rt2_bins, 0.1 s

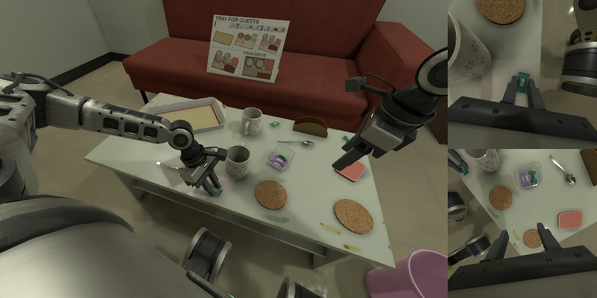R 459 -86 199, 4 16 -99, 97 -23 0, 60. L 331 190 18, -1 -43 -90, -100 1 1, 21. Base. Head 28 48. Camera 109 37 500, 59 32 -74, 47 -88 0

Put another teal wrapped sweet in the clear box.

0 128 128 128 128 128 128 117 128 128 130 128 128 128 215 128 128 128 128 128
